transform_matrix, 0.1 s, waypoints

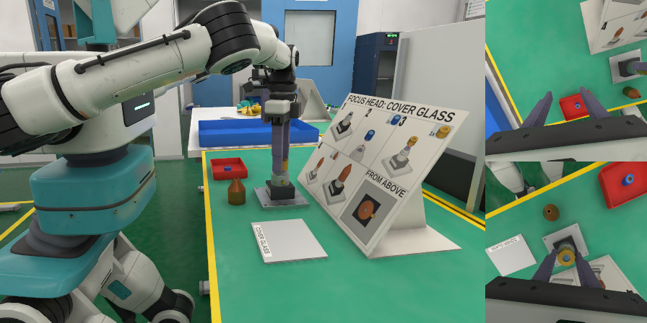R 458 100 900, 0 1 -100, 39 92 1, 47. L 437 361 978, 0 0 -100, 0 -100 0, 70. Base. Camera 361 -658 1139, 0 96 -29, 100 0 -1
right matrix: -0.921 0.390 0.002 0.458 0.390 0.921 0.005 0.100 0.000 0.006 -1.000 0.900; gripper: 0.047
left matrix: 1.000 0.004 0.000 0.437 0.004 -1.000 0.002 0.361 0.000 -0.002 -1.000 0.978; gripper: 0.070
base: 0.000 0.000 0.000

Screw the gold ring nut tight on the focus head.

right matrix: -0.999 -0.053 0.000 0.458 -0.053 0.999 0.006 0.099 0.000 0.006 -1.000 0.900
left matrix: 1.000 -0.001 -0.006 0.438 -0.001 -1.000 -0.010 0.360 -0.006 0.010 -1.000 0.977
